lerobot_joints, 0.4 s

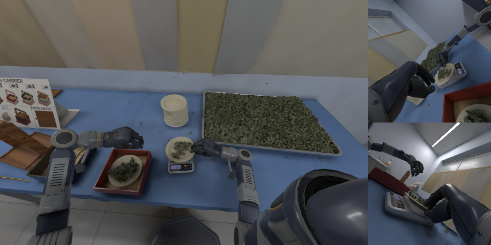R joints 69 4 -44 80 97 -88 -98, 439 -132 804, 40 74 -54, 25 47 84, 0, tips 15 36 124, 24 48 125, 5 48 124, -10 40 61, -21 40 55. L joints 51 35 -49 92 93 -89 -73, 454 112 901, 15 -49 -86, 1 87 -50, 4, tips 15 -37 125, 23 -56 126, 6 -56 125, -10 -40 66, -22 -39 60. Torso joints 521. Base. Head -12 47. Camera 111 -16 1382, 67 -14 -73, -21 -98 0
{"right_j1.pos": 69.1, "right_j2.pos": 3.5, "right_j3.pos": -44.0, "right_j4.pos": 79.6, "right_j5.pos": 97.5, "right_j6.pos": -88.1, "right_j7.pos": -98.1, "right_grip.pos": 0, "right_thumb_x.pos": 15.0, "right_thumb_y.pos": 35.6, "right_thumb_z.pos": 123.5, "right_index_x.pos": 23.9, "right_index_y.pos": 48.4, "right_index_z.pos": 124.9, "right_middle_x.pos": 5.5, "right_middle_y.pos": 48.2, "right_middle_z.pos": 124.0, "right_ring_x.pos": -9.9, "right_ring_y.pos": 40.0, "right_ring_z.pos": 61.2, "right_little_x.pos": -20.8, "right_little_y.pos": 39.5, "right_little_z.pos": 55.2, "left_j1.pos": 50.8, "left_j2.pos": 35.1, "left_j3.pos": -49.1, "left_j4.pos": 91.7, "left_j5.pos": 93.0, "left_j6.pos": -88.8, "left_j7.pos": -72.7, "left_grip.pos": 4, "left_thumb_x.pos": 14.6, "left_thumb_y.pos": -37.5, "left_thumb_z.pos": 124.8, "left_index_x.pos": 23.4, "left_index_y.pos": -55.9, "left_index_z.pos": 125.8, "left_middle_x.pos": 6.4, "left_middle_y.pos": -56.3, "left_middle_z.pos": 125.3, "left_ring_x.pos": -9.8, "left_ring_y.pos": -40.1, "left_ring_z.pos": 66.3, "left_little_x.pos": -21.6, "left_little_y.pos": -39.3, "left_little_z.pos": 59.9, "t1.pos": 520.9, "forward.pos": 0.0, "left.pos": 0.0, "turn_left.pos": 0.0, "pan.pos": -12.0, "tilt.pos": 46.9}

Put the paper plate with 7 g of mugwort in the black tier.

{"right_j1.pos": 68.6, "right_j2.pos": 3.4, "right_j3.pos": -43.2, "right_j4.pos": 80.9, "right_j5.pos": 102.1, "right_j6.pos": -88.8, "right_j7.pos": -97.2, "right_grip.pos": 0, "right_thumb_x.pos": 16.0, "right_thumb_y.pos": 46.1, "right_thumb_z.pos": 120.4, "right_index_x.pos": 21.7, "right_index_y.pos": 42.4, "right_index_z.pos": 122.5, "right_middle_x.pos": 5.6, "right_middle_y.pos": 44.2, "right_middle_z.pos": 122.1, "right_ring_x.pos": -9.9, "right_ring_y.pos": 40.5, "right_ring_z.pos": 57.7, "right_little_x.pos": -21.2, "right_little_y.pos": 40.7, "right_little_z.pos": 52.2, "left_j1.pos": 50.8, "left_j2.pos": 35.1, "left_j3.pos": -49.1, "left_j4.pos": 91.7, "left_j5.pos": 93.0, "left_j6.pos": -88.8, "left_j7.pos": -72.7, "left_grip.pos": 4, "left_thumb_x.pos": 14.6, "left_thumb_y.pos": -38.3, "left_thumb_z.pos": 124.8, "left_index_x.pos": 23.4, "left_index_y.pos": -55.9, "left_index_z.pos": 125.8, "left_middle_x.pos": 6.4, "left_middle_y.pos": -56.4, "left_middle_z.pos": 125.3, "left_ring_x.pos": -9.9, "left_ring_y.pos": -39.4, "left_ring_z.pos": 66.3, "left_little_x.pos": -21.4, "left_little_y.pos": -39.3, "left_little_z.pos": 59.9, "t1.pos": 520.9, "forward.pos": 0.2, "left.pos": -0.1, "turn_left.pos": 0.0, "pan.pos": -11.9, "tilt.pos": 46.9}
